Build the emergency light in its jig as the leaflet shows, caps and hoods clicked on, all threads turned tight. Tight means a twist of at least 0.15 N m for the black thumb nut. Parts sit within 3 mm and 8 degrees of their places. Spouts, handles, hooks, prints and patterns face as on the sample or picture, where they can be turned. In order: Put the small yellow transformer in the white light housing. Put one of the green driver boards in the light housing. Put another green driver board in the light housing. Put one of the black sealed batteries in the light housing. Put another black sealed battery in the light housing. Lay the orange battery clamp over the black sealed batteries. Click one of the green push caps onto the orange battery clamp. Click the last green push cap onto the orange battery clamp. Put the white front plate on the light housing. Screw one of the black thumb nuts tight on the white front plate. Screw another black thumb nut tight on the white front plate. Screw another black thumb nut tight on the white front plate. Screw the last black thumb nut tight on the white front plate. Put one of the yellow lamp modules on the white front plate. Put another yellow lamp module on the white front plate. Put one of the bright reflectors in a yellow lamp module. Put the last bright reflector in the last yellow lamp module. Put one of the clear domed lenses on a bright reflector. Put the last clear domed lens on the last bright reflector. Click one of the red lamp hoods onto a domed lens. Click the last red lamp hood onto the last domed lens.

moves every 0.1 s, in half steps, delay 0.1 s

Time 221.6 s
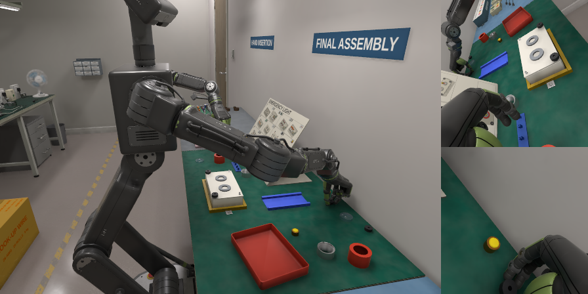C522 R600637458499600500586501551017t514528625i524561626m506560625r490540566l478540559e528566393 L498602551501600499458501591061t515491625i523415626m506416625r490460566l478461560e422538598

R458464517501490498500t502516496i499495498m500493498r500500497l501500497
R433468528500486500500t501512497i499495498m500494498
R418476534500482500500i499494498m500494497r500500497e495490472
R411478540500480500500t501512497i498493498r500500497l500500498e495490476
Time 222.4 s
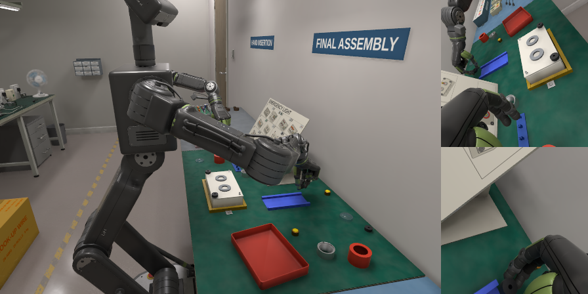C522 R570626472500600500572500569015t515531625i524562626m506559625r490540560l479540554e526563384 L498602551501600499458501591061t515491625i523415626m506416625r490460566l478461560e422538598

R408482541500480500500l500501498
R408482541499480502500
R408482541499480502500r500501498l500501498
R406482540500480500500
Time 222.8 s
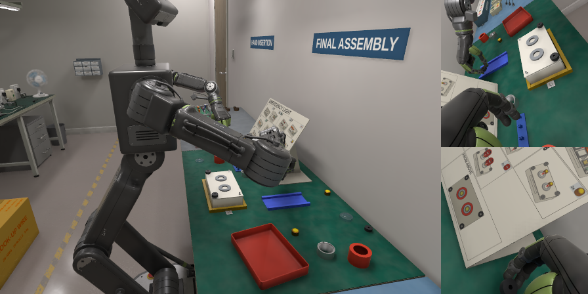C522 R550623481500600499561501579014t514531625i524562625m506559625r490541557l478541552e526565386 L498602551501600499458501591061t515491625i523415626m506416625r490460566l478461560e422538598

R406482542502480501500e508504527
R408482541502480501500t503515496r499502499
R408480541500480500500
R406482540500480500500
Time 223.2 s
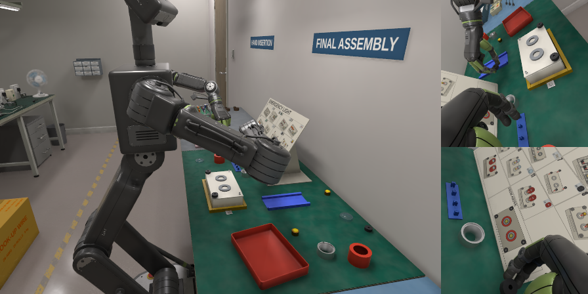C522 R530619490500600500549500587014t515531625i524562625m506559625r490543556l478542551e527566393 L498602551501600499458501591061t515491625i523415626m506416625r490460566l478461560e422538598

R412484538499482502500
R420486535499484502500
R436494527500486500500e506506542
R453502519502490501500 L499498497
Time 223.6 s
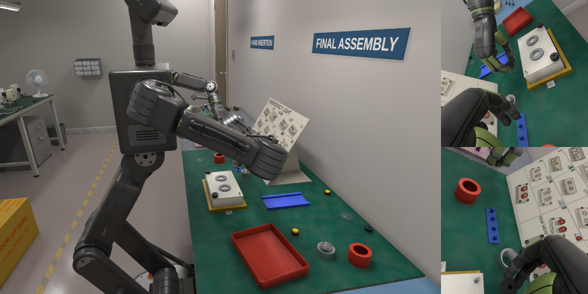C522 R512616498499600500537501593014t515531625i524562625m506559625r490543556l478542551e528569403 L498602551501600499458501591061t515491625i523415626m506416625r490460566l478461560e422538598

R475502509502494501500
hold
hold
hold
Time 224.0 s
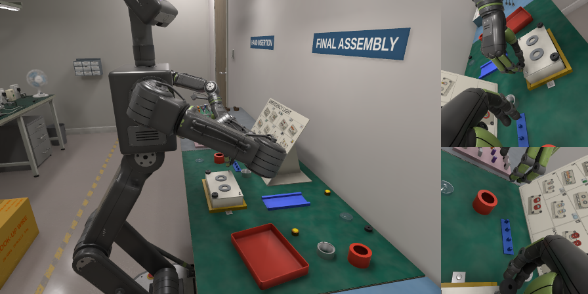C522 R508617500499600500533500594014t515531625i524562625m506559625r490543556l478542551e528570404 L498602551501600499458501591061t515491625i523415626m506416625r490460566l478461560e422538598

hold
hold
R501510498
R501522498
R499524497
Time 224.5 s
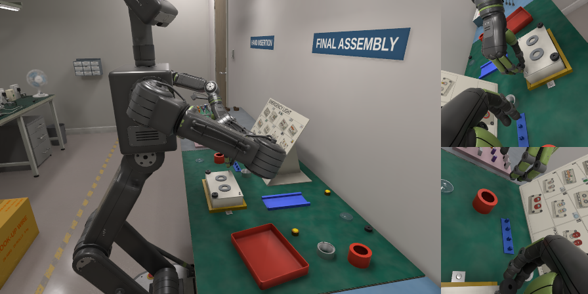C522 R508619500499600500533500594014t515531625i524562625m506559625r490543556l478542551e528571404 L498602551501600499458501591061t515491625i523415626m506416625r490460566l478461560e422538598

R499518497498502499500
R497510497500516500500
R496504498500530500500t501515495
R498500499500536500500
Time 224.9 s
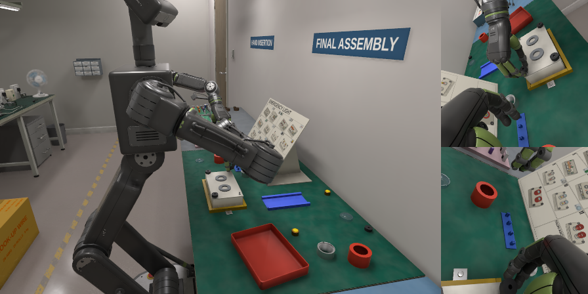C522 R508622500499600500544501590014t515531625i524562625m506559625r490543556l478542551e526575405 L498602551501600499458501591061t515491625i523415626m506416625r490460566l478461560e422538598

R500498500500538500500
R501500498500538500500
R500500496501536498500e489518526
R500500496501536498500
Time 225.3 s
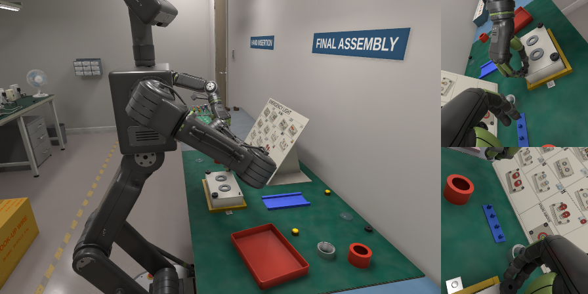C522 R508623500499600500567501574014t515531624i524562625m506559625r490543556l478542551e523580410 L498602551501600499458501591061t515491625i523415626m506416625r490460566l478461560e422538598

R498500495500538500500
R497500497498538499500
R496502498498536499500
R498504499498536499500
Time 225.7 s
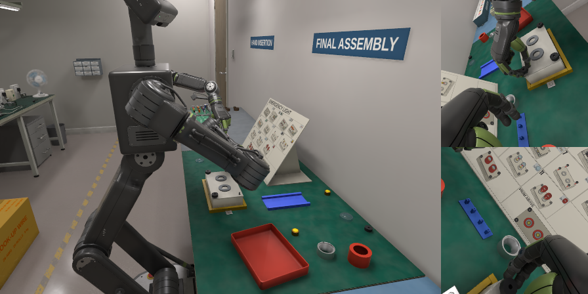C522 R508623500499600500585501553014t515531624i524562625m506559625r490543556l478542551e519585416 L498602551501600499458501591061t515491625i523415626m506416625r490460566l478461560e422538598

R497504497500534500500
R499500497501522498500
hold
R499500497
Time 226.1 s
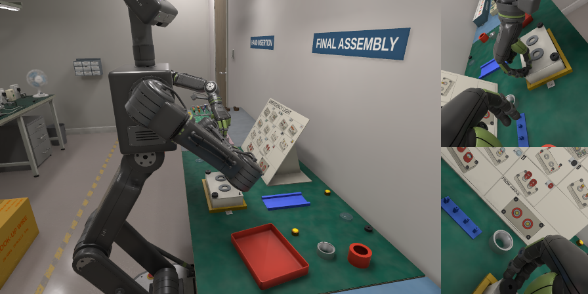C522 R508624500500600500593500538014t515531624i524562625m506559625r490543556l478542551e516588420 L498602551501600499458501591061t515491625i523415626m506416625r490460566l478461560e422538598

hold
Rt501511497i499494498m500495498
R501500498t500504499i499498499m500498499
R503498499t500499500i500501500m500501500
R504498500t500497500i500504500m500504500
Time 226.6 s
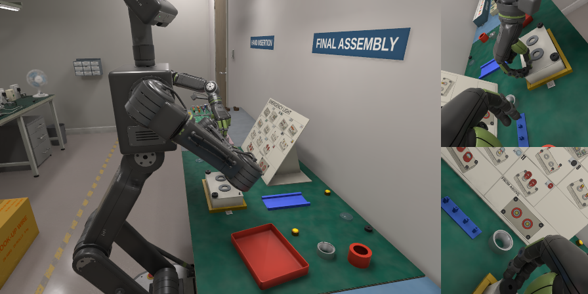C522 R508624500500600500592500538016t515529625i524562625m506559625r490543556l478542551e516588420 L498602551501600499458501591061t515491625i523415626m506416625r490460566l478461560e422538598

R504496500500498500500t500496500i500506500m500506500
R504496502503488493500t500491499i500511500m500514500r500498504l500498504e512486492
R503496508508474486500t500492499i500507500m500511500l500499503
R501496522507468488500t501493499m500507500r500498507l501498506
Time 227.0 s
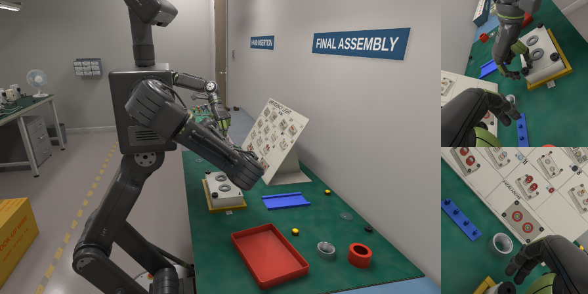C522 R509623501504600502588495547036t514521624i524572625m506571625r490542559l478540553e518586418 L498602551501600499458501591061t515491625i523415626m506416625r490460566l478461560e422538598

R502496536502468494500t501499500i499500500r500500504l501500503
R511498540500468500500r500500504l500500503
R528498532502466501500t501505500l500500502
R538498503502468501500t501508500r500500502
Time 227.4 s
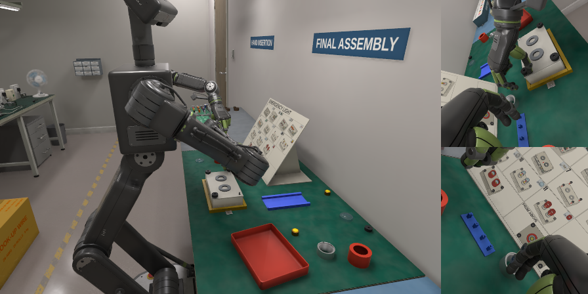C522 R512623509505600505574493567042t518515624i524572625m506573625r490541564l478540557e521582418 L498602551501600499458501591061t515491625i523415626m506416625r490460566l478461560e422538598

R535498474500468500500t498509500r500500502e526464444
R512500457500468500500t494504500l501500501e521468437
R484500456502466501500t493499500r500499501
R461498470502466501500t496497500
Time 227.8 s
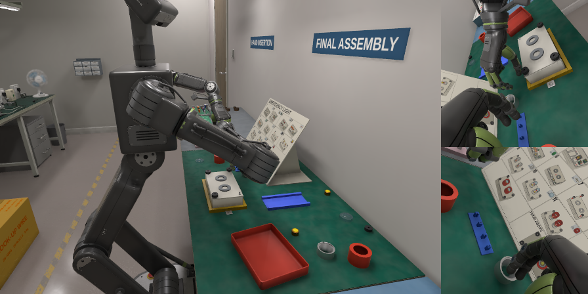C522 R515623503504600506556493583031t514526624i524572625m506573625r490541565l479540559e525575406 L499602551501600499458501591061t515491625i523415626m506416625r490460566l478461560e422538598

R452498490500468500500t499496500
R456498516500468500500t501496500
R468498534500468500500t503497500
R488500543500468500500
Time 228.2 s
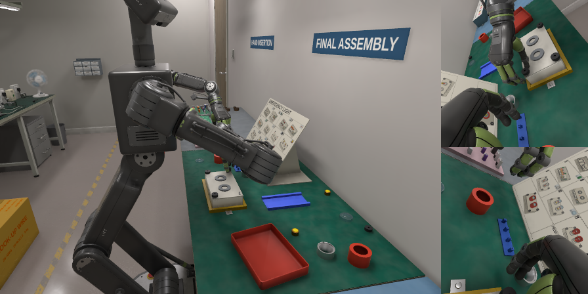C522 R506623505502600507534493594040t512517624i524572625m506573625r490540566l479540559e526573407 L498602551501600499458501591061t515491625i523415626m506416625r490460566l478461560e422538598

R507500540500468500500t504504500e519464532
R529498523500468500500t502506500
R541498500502468501500t499507500
R536498472501468498500t494504500
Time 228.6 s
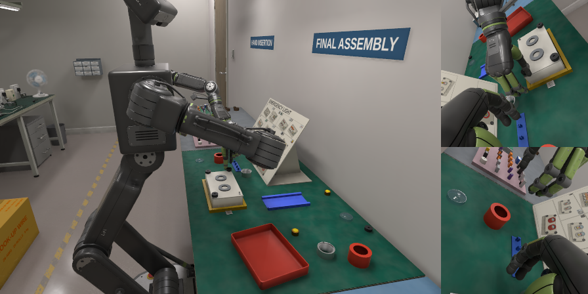C522 R509623511500600507511493599033t521524624i524572625m506573625r490540566l479540559e531565411 L498602551501600499457501590061t515491625i523415626m506416625r490460566l478461560e422538598

R516500453501468498500t493500500
R488502451500468500500t494494501
R466502462499468502500t498491501
R454498485499466502500t500491501e510466513
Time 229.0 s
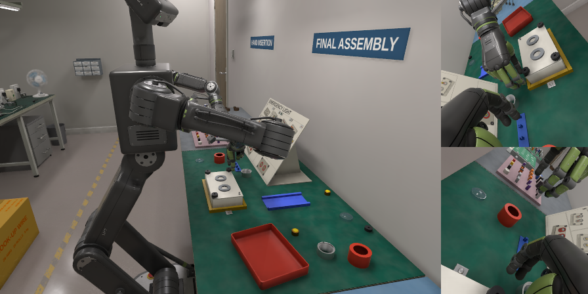C522 R509623503499600508487492599033t511524624i524572625m506573625r490540566l479540559e533556405 L498602551501600499458501591061t515491625i523415626m506416625r490460566l478461560e422538598

R454498506500466500500t503494501e510466537
R464498528500468500500
R480500537500468500500t504501500
R509500534500468500500t503505500
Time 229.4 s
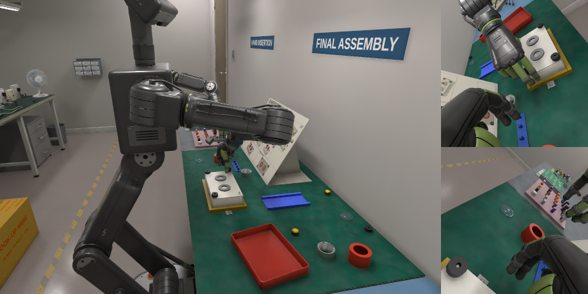C522 R501624506497600506463493593044t517513625i524572625m506573625r490540566l479540559e535549415 L498602551501600499458501591061t515491625i523415626m506416625r490460566l478461560e422538598

R534498523500468500500t499508499
R543496497503468499500t494507499
R537498470503466499500t490502500
R519502451500466500500t490495501
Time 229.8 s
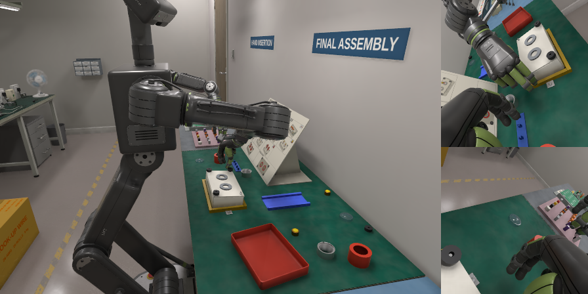C522 R506623508496600507442492581026t517532622i524572625m506573625r490540566l479540559e534552416 L498602551501600499457501590061t515491625i523415626m506416625r490460566l478461560e422538598

R501504448499468502500t493489502
R492502462499480502500t498488502
R492500483t502491501
Rt503497500
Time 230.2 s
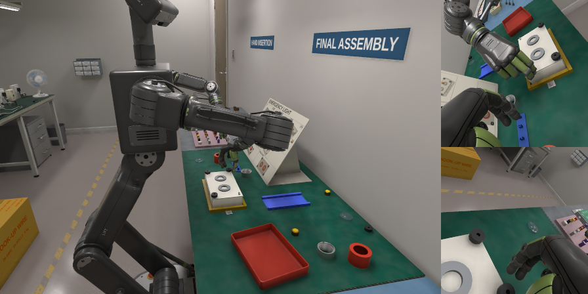C522 R507623501494600506431491571038t511519624i523572625m506573625r490540566l479540559e534555411 L498602551501600499458501591061t515491625i523415626m506416625r490460566l478461560e422538598

R498498499t504501500
Rt503503500e502492505
hold
R489498495
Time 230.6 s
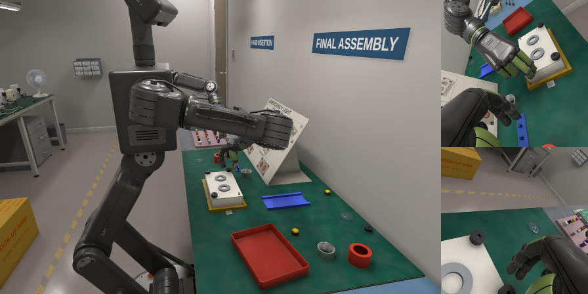C522 R506623501494600505431492572037t514521624i523572625m506573625r490540566l479540559e534554412 L498602551501600499457501591061t515491625i523415626m506416625r490460566l478461560e422538598

R467498495501498498500
R456498505501496498500
R455498524500496500500
R476498540500496500500t502505499
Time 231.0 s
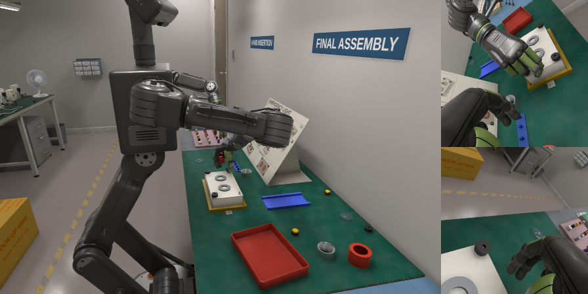C522 R499624503494600505429492570041t516516625i523572625m506573625r490540566l479540559e534554415 L498602551501600499458501591061t515491625i523415626m506416625r490460566l478461560e422538598

R511498546500496500500t499507499
R537498529500496500500t497505499
R547500496
R534500467502496501500t497499500e502500475
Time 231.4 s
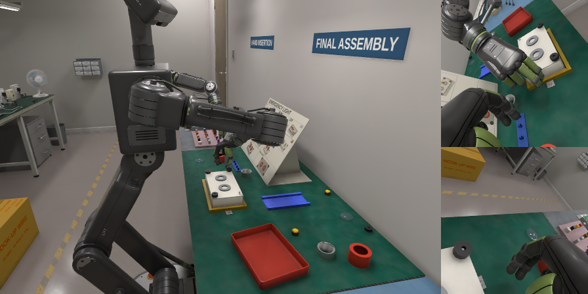C522 R504624509494600505427492568031t515526623i523572625m506573625r490540566l479540559e533556420 L498602552501600499457501590061t515491625i523415626m506416625r490460566l478461560e422538598

R512498451t499496501
R489498456500496500500t500494501
R465498470498496499500t504494501
R452498495500496500500t506497501
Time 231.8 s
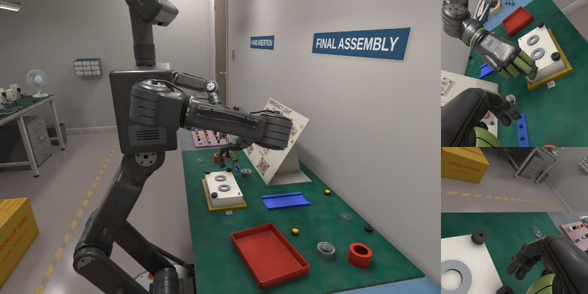C522 R504624501494600505425492566038t510519624i523572625m506573625r490540566l479540559e534555413 L498602551501600499458501591061t515491625i523415626m506416625r490460566l478461560e422538598

R451498522500496500500
R472498540500496500500t504505500
R506498546500496500500t501507499
R534498532502496501500t497507499
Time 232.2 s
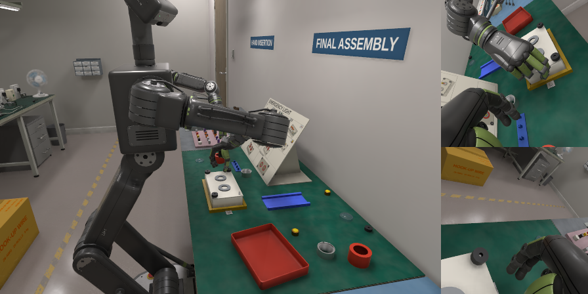C522 R499624507494600504424493564036t521521625i523572625m506573625r490540566l479540559e533556421 L498602551501600499458501591061t515491625i523415626m506416625r490460566l478461560e422538598

R548498501t495503500e500502500
R541500472500496500500t495498500
R521500452501496498500t496494501
R492500453501496498500t499491501
